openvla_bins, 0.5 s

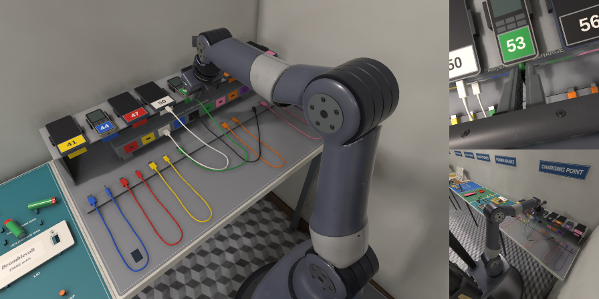R -91 -164 791, -32 30 90, 77 -47 43, 7. Base. Camera 597, -2 -68 -73

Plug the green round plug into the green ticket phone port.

128 128 128 128 128 128 52 128 128 128
